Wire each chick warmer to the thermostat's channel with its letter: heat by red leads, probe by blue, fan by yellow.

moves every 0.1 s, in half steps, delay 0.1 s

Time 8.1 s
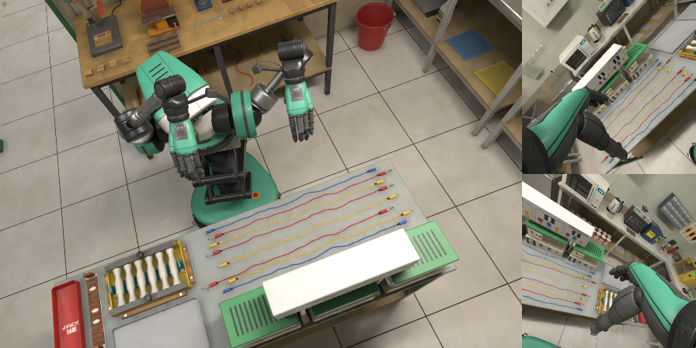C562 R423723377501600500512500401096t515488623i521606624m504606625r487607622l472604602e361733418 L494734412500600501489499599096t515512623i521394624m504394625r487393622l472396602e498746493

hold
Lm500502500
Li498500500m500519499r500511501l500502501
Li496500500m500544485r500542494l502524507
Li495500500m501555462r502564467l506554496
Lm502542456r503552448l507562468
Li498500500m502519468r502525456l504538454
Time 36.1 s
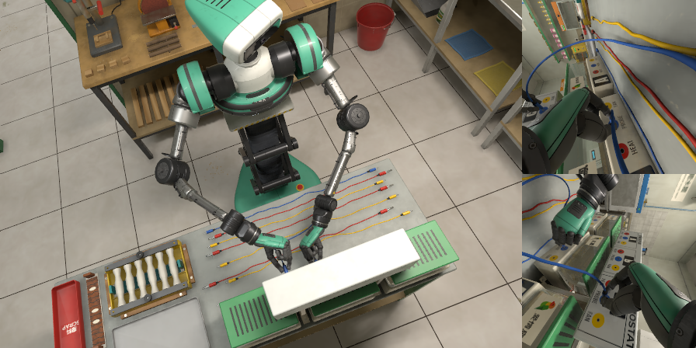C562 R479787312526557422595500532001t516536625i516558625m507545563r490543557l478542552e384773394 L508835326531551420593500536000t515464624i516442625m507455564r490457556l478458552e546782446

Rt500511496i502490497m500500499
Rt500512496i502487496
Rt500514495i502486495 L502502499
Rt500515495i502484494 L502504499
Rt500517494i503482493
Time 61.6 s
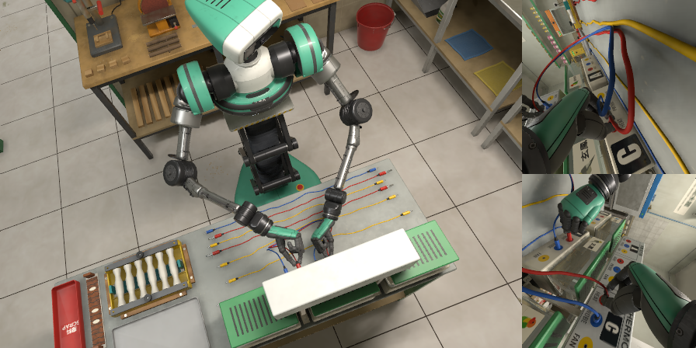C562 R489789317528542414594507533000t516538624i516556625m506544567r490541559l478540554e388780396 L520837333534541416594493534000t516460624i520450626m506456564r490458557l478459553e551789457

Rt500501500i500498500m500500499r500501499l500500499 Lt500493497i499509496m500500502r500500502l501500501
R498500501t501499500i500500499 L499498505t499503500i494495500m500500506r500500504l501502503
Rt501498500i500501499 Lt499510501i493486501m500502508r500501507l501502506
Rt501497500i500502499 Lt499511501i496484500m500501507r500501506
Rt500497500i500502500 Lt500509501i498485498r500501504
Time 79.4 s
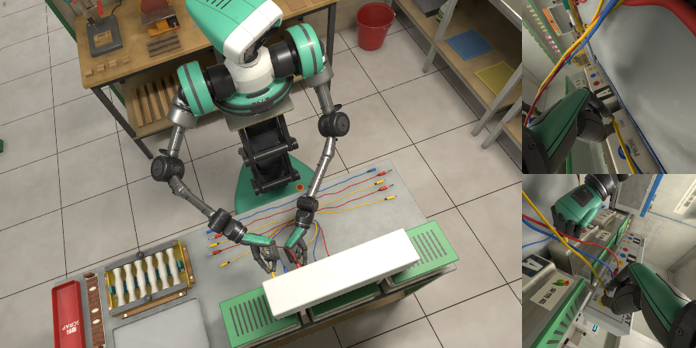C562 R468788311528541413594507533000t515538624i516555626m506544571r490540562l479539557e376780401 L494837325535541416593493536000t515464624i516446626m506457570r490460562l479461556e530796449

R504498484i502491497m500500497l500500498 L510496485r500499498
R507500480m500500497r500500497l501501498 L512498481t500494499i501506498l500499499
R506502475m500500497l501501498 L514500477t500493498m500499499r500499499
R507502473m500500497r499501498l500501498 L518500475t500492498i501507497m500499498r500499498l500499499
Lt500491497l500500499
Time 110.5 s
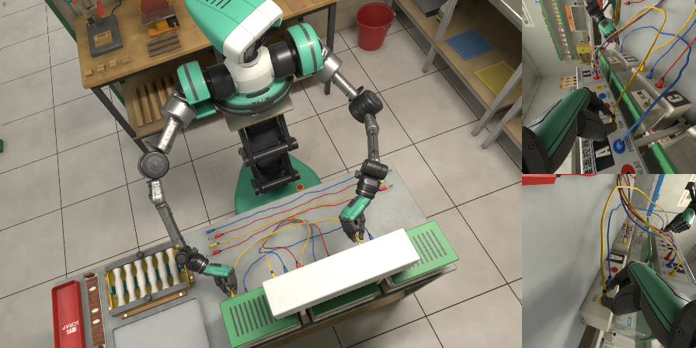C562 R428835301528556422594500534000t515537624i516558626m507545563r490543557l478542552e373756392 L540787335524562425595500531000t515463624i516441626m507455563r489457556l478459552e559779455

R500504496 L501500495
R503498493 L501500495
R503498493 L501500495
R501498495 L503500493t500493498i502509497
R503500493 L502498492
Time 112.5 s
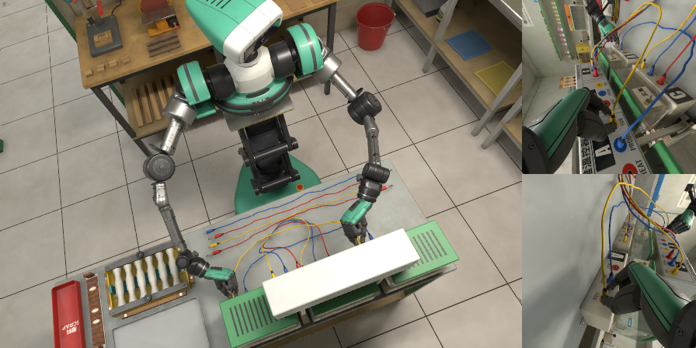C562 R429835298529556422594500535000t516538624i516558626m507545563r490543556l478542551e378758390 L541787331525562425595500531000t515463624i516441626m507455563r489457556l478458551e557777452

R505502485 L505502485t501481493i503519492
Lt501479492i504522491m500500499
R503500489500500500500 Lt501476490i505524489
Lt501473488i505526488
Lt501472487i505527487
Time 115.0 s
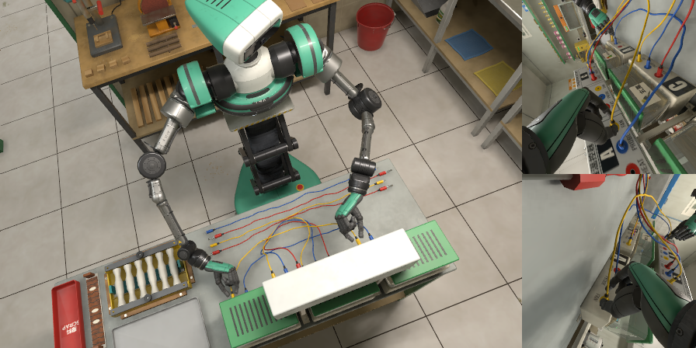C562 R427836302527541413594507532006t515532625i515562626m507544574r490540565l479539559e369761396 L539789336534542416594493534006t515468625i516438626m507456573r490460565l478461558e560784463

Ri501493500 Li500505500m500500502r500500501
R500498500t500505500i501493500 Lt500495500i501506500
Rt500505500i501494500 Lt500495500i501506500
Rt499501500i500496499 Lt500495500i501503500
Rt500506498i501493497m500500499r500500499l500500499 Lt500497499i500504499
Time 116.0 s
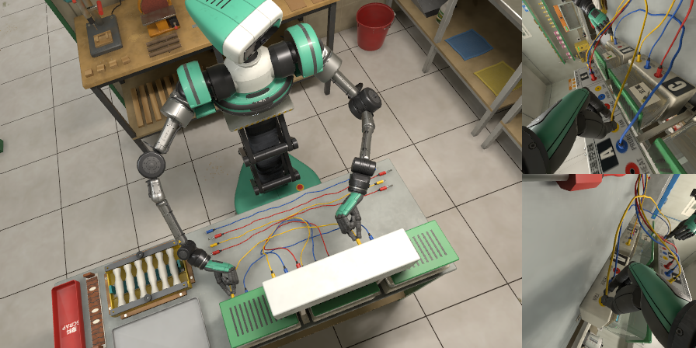C562 R427836302527541413594507533000t515538625i516554626m507544570r491540562l479539556e369761396 L539788336534542416594493534000t515462625i516445626m507456571r490460563l479460556e560784462

R506498483t501510497m500500497r500500497l500500498 L509500483m500500497l500500498
R507498480m500500497l500500498 L509502480m500500497r500500497l500500498
R506498475m500500497r499501498l500501498 L511502479
R507500473t500510497 L513504478t500489497m500500497r500499498l500499498
R507500473 L514504477
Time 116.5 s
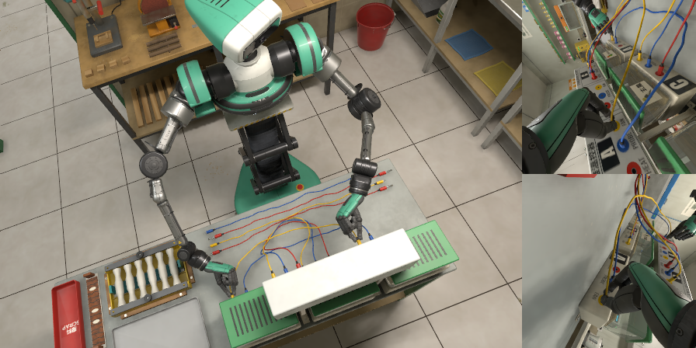C562 R428836301527542413594507533000t516537625i516554626m507544565r490541559l479540553e371761394 L539788334533542416594493534000t516462625i516445626m507456566r490459559l478460554e559783460

Rm500501499r500501499l500501499
Lm500499499r500499499
L511504479
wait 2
R502500487 L508504490t500488496i502513496
R498500497m500499502r500500501l500499501 L505502501t501483493i503518493
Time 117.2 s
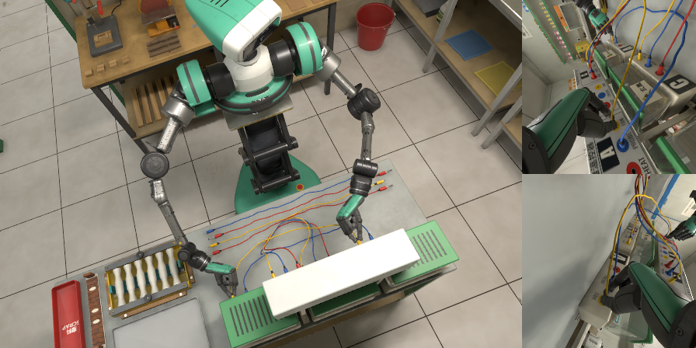C562 R428836301527542413594507533000t516537625i516554626m507545564r490542558l478541552e371761395 L539788334533542416594493534000t516461625i516445626m507455564r490458558l478459553e559783460

R496502500t500511497i502488496m500499503r500500502l501499502 L502502503t501480492i503522491m500500499r500499499l500499499
R497500502 L502502503
R498498501t500507498i501492498m500500503r500500502 L500500504t501488495i500516494m500501502r500500501l500500501
R498498501t500499499i500501499m500500505r500500502l500500502 Lt502502499i497500498m500501507r500502503
Rt500494499i499507499m500500506l501498503 Lt502510500i497491499m500501509r500502507l500502504
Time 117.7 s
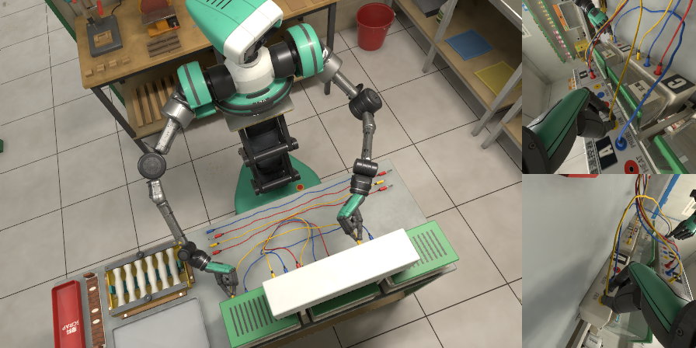C562 R428836301527541413594507533000t515538625i516555627m507544568r490542560l479540554e369761395 L540789335534542416594493534000t513459624i518448626m507456565r490458558l478459553e560784462

Rt500493499i499508498m499500505r500500502l501498503 Lt502511501i498489500m500501507l501502506
Ri499508499r500500502l500499503 Li498488500m500500504
Rt500497500i500504500m500500501r500500502 Lt500504500i498494500r500500502l501501504
Ri500501501r500500502 Li499499500r500500502
Rt500499500i500501500r500500502l500500501 Lt500501500l500500501
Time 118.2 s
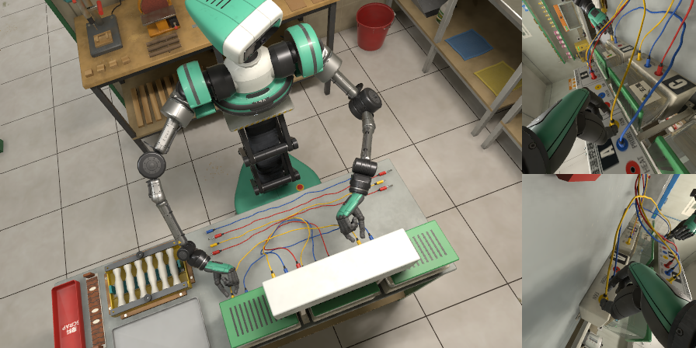C562 R427836301527541413594507532008t515531624i516564625m506544574r490541564l479539558e369761396 L539788335534542416594493534009t515470624i515435625m507456574r490460565l479461560e560784462

R501496502l500500501 L501498502
R499490503r500499501 L499490505
R497484507500504500500 L493480516
R496480512502510499500r500499501 L490474529
R495476519503516498500 L488470547500498500500
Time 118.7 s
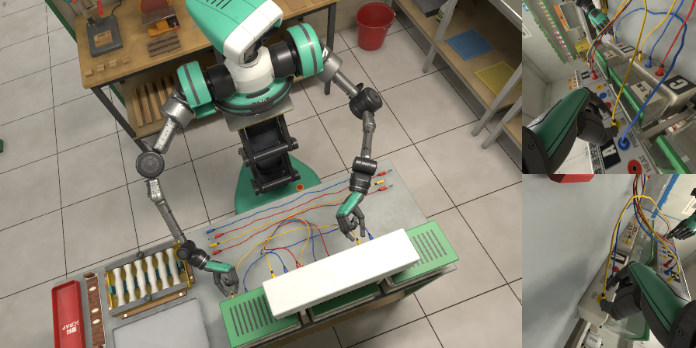C562 R427834302525542413595507531009t515530624i516564625m507544574r490541565l478539559e365759397 L539786337534542416594493534009t515471624i515436625m507456574r490460566l479461560e561783464

R495476524503522498500 L489468560498496501500
R497480525505526497500 L497476562498490501500
R498482524505528497500 L508484560501486502500
R504486523503524498500 L513492553501484502500
R511492519503516498500 L515496537501486502500
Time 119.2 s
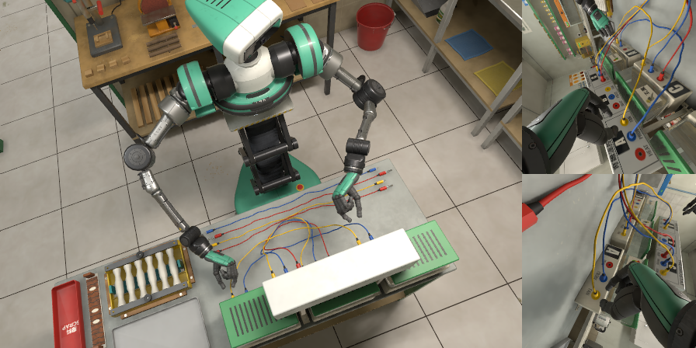C562 R426828308507545411599504509009t515530624i516564625m507544574r490540566l478539559e355764407 L539780353540542419591494542009t515471624i515436625m507456574r490460566l479461560e566784476

R502492511502512496500 L516500527501488502500
R491490508502512499500e493560544 L518502522501488502500
R492492510502512499500e498562543 L518502522498486501500
R490492511502514499500e503556540 L516502523500486500500
R491490512502520499500 L524508532501482502500
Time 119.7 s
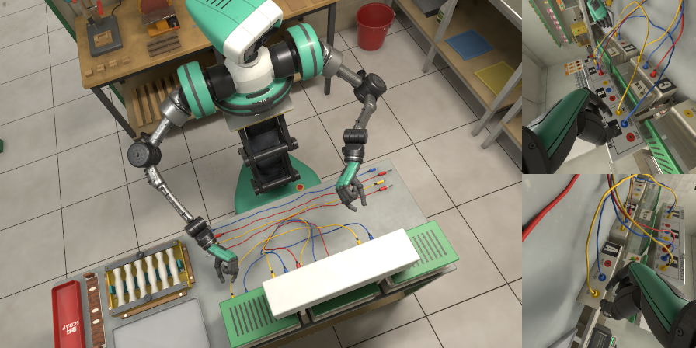C562 R425826312496548412600503497009t515530624i516564625m507544574r490540566l478539559e354778417 L544780361550543425584495554009t515471624i515436625m507456574r490460566l479461560e567786482

R492488521503528498500 L536520544499472503500
R489492528503536498500 L543538553500464504500
R485494530502540496500 L543550553500462504500e472538551
R486498532502540496500 L540560551500460504500e463544548
R488502530501538497500 L538564547500460504500e458544543
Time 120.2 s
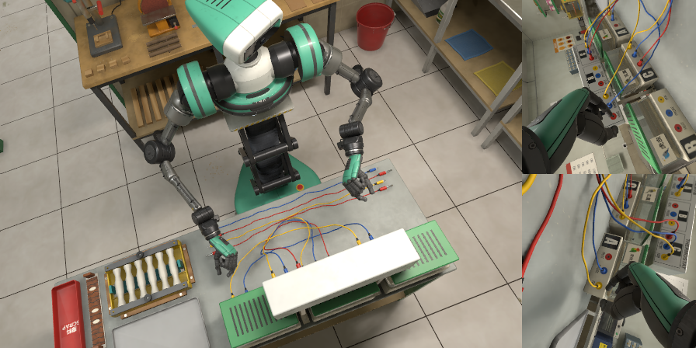C562 R421825318474550418596502470009t515530624i516564625m507544574r490540566l478539559e363798433 L554789373567545441567497574009t515471624i515436625m507456574r490460566l479461560e562793495

R489508532499538498500 L538564545499460503500
R489510532500538500500 L538566545499460503500
R490508534502538499500 L539566546500460504500
R492506533501538497500 L539566546500462504500
R492508533499536498500 L537566543500462504500
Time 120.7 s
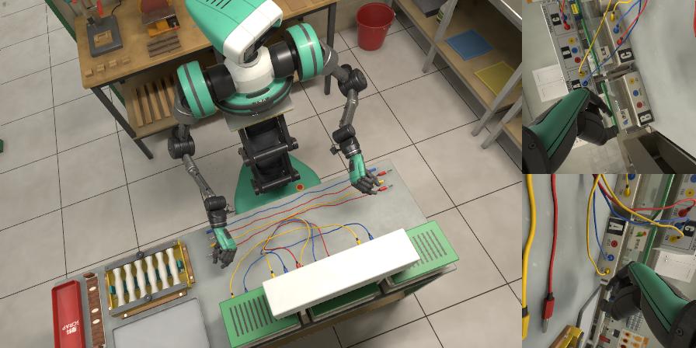C562 R416827328448552432580501440009t515530624i516564625m507544574r490540566l478539559e379811446 L565806387582547467537500593009t515471624i515436625m507456574r490460566l479461560e550802505

R492510530499536498500 L535566540502460503500
R493510527502538499500e558518519 L532562534500460504500
R493512523502538499500e541510503 L528558528499462503500
R493514520500536500500e525504492 L524556521499462503500
R494516517500536500500e520502483 L519554517500462504500
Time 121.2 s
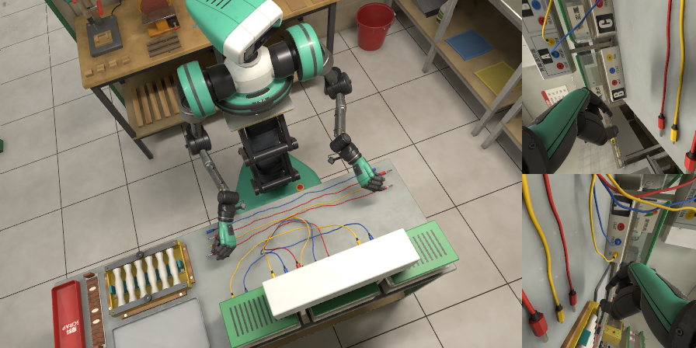C562 R412830336429553454555500416009t515530624i516564625m507544574r490540566l478539559e391815450 L574823397587550497503501600009t515471624i515436625m507456574r490460566l479461560e537810505

R497514514500534500500e516500476 L517550513500464504500
R496512509500530500500e511498472 L514544512502468503500
R495510508501524502500e505496474 L513532511501476502500
R496508505503516501500e499496479 L509522507500484500500
R499504503500508500500e499496487 L505512504500490500500
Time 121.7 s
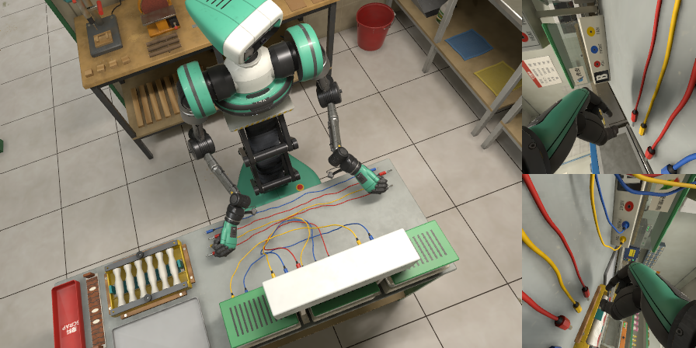C562 R410834340419553475529500404009t515530624i516564625m507544574r490540566l478539559e394814444 L578835402582552523473500596009t515471624i515436625m507456574r490460566l479461560e529813499

hold
hold
hold
R498514501 L502514499500496500500
R498528501500496500500 L501530497500490500500
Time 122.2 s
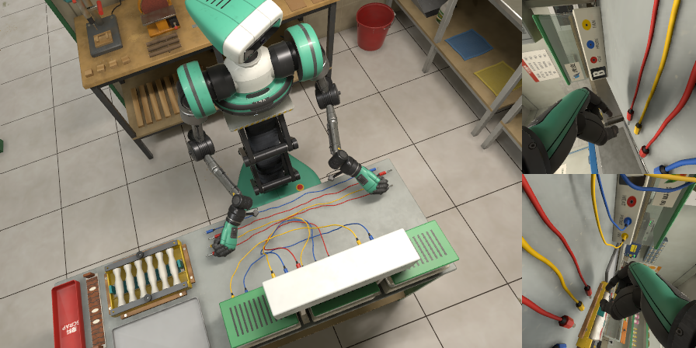C562 R410835341419553476528499404009t515530624i516564625m507544574r490540566l478539559e394814443 L578835402582552524471500596009t515471624i515436625m507456574r490460566l479461560e529813497

R498542501500494500500 L500542496500490500500
R500546500 L499544494500490500500
R500536500502498499500 L501536495
R502520499 L502522496
R502508499 L502510499
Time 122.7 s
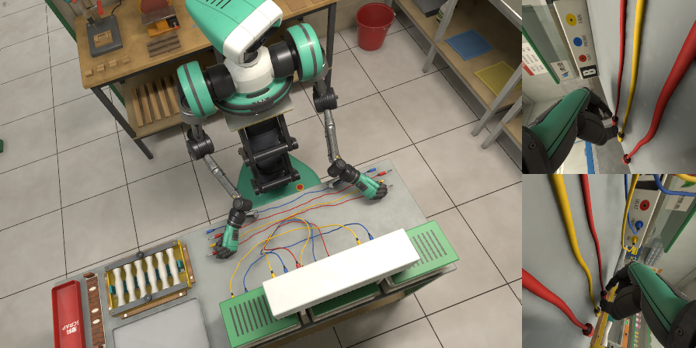C562 R410844341419553474531500405009t515530624i515564625m507544574r490540566l478539559e393814445 L578845401580552531464500593009t515471624i515436625m507456574r490460566l479461560e526814493

R500504500 L500504500
R500504500t501505499i501496499m500500499r500500499l501501499 Lt502499500
Rt502510498i502491498m500500497r500500497l501501498 Lt502497500i500502500
Rt502512497i502489497l501501497 Lt502494500i501505500
Rm500500497r500500497
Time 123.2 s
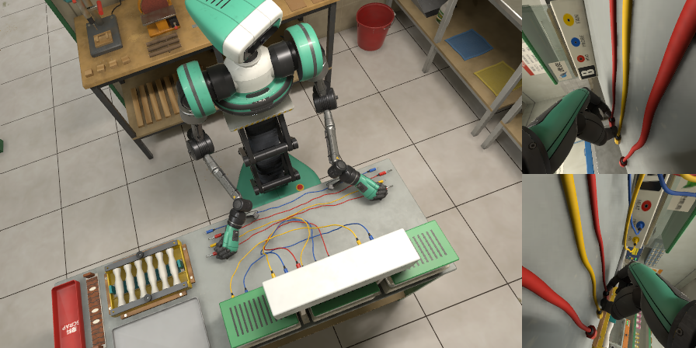C562 R410845340420553474531499405003t515535623i516561624m507544572r490540564l479540558e393814444 L578846401580552530464500593009t513470625i515436625m507456574r490460566l479461560e526814493

Rt501507498i501491497m500500497r500500497l500500498 Lt502494500i501506500
Rm500500497r500500497l500500498 Lt501495500i501507500
Rt501507498m500500497r500500497l500500498 L501504502501500502500t501494500i501507500
Ri501490497m500500497r500500497l500501498 L501504502t501496499i501506498
Rm500500497l500501498 L501504502t502491497i502510496m500500498r500500498l500499498
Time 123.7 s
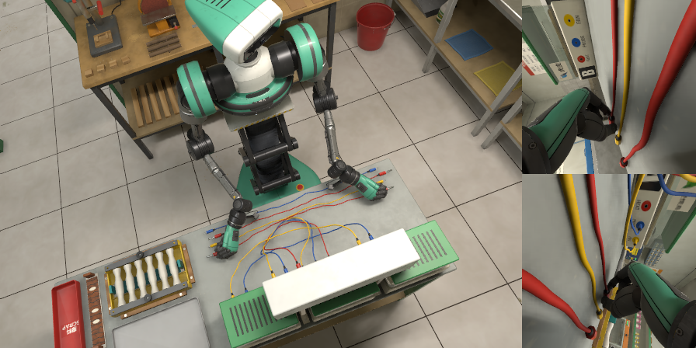C562 R410845340420553473531499405001t515536623i516561624m507544568r491540560l479540554e393814444 L578846401580552530464501593002t514465625i515440627m507456574r490460566l479461560e526814493

Rm500500497r500501497l500501498 Lt503487495i503515494m500500497r500500497l501500497
Lt502487495m500500497l501500497
Rt501508498m500500497l500501498 Lt502487496i503516495m500500497r500500497l501499497
Rm500501498r499501499 Lm500500497r500500497l501500497
Lm500500497l500500498
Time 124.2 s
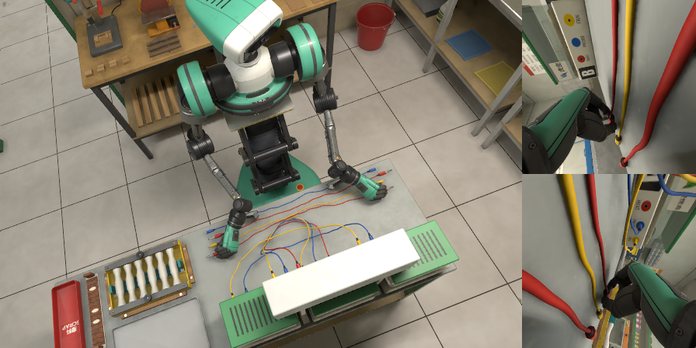C562 R410845340420553473531499405001t515536623i516561624m507544564r491541557l478541551e393814444 L578845401580552530464501593000t514463624i516440626m507456570r490460562l479460556e526814493

Lm500500497r500500497l500500498
Rr500502499
Rt501510497i502487496 Lt502485495i503518493m500500497r500499497l500499498
R498498501t502512496i503486495 L499500503t502484494i503520492m500500497l500499498
R500490500i503485495 L499494503501500502500t502483494m500500497r499499498
R506472499500496500500 L500484500501502502500m500499498r499499498l500499499
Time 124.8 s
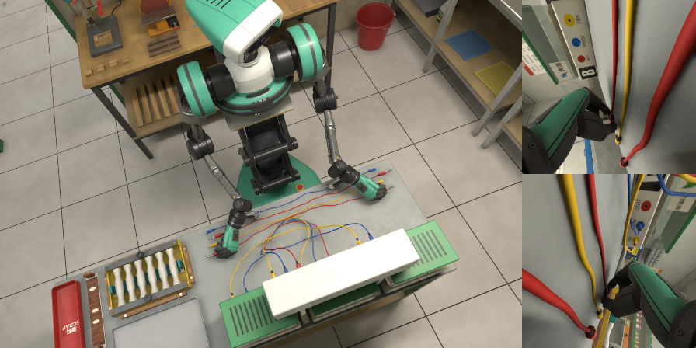C562 R410844340420553474531500405001t515537623i516560624m507545563r490543556l478542551e393814445 L578845401580552530464500593000t514464624i516441626m507456565r491459558l479459552e526814493

R515452498500492500500t501508497i501491497 L501478495500506500500t502487496i503514495m500499498l500499499
R527436495500484500500t500503499i499495499 L501476490500514500500t501492497i501510497r500499499
R540420493500478500500 L501478486500520500500
R550410491500472500500i500495499r500500501 L500482481500524500500i501510497r500499500
R557406490502468499500t501505499i501494498l500500501 L501484478500528500500m500500501
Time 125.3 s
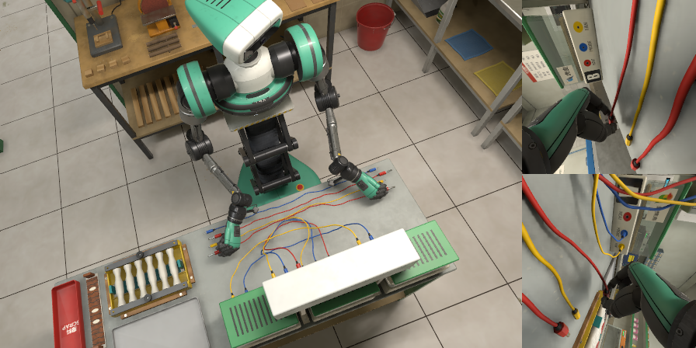C562 R417829339424554463543500410002t515535623i516560625m507545563r490543556l478542551e392813442 L578840398582553521475500597002t514465624i516441626m507455563r490458556l478458551e530813496

R558404488502468499500 L500486477500532500500e541486522
R558404488500468500500t501507498i501493498e501488455 L502488476500534500500
R558404488500466500500t500509498i501492498 L501488474500534500500
R558402488502466499500t501510497i502490497r500500499l501500499 L502488473500536500500t502489497i502512496
R558404488502466499500t501511496i502488496 L502490473500536500500t502491498i502510497
